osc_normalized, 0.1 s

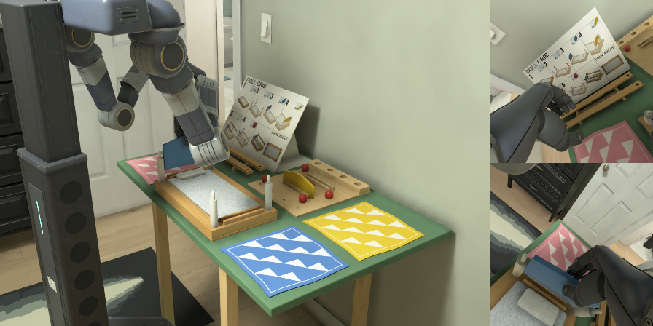R 389 113 162, -3 -1 -100, 11 99 -1, 5, tips 15 34 124, 22 55 125, 4 54 126, -13 53 121, -27 52 109. L 529 212 272, 0 0 -100, -98 18 0, 40, tips 15 -19 124, 21 -75 125, 4 -74 125, -12 -75 122, -28 -77 109. Base. Camera -607 -1195 783, 64 66 -40, 71 -70 0

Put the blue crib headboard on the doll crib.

[-0.001, 0.001, -0.017, 0.000, 0.000, 0.000, 1.00, 0.000, 0.000, 0.000, 0.000, 0.004, 0.007, 0.000, 0.000, 0.000, 0.000, 0.000, 0.000, 0.000, 0.000, 0.000, 0.000, 0.000, 0.000, 0.000, 0.000, 0.000, 0.16, 0.000, 0.000, 0.000, 0.000, 0.000, 0.000, 0.000, 0.000, 0.000, 0.000, 0.000, 0.000, 0.000, 0.000, 0.000, 0.000, 0.000, 0.000]
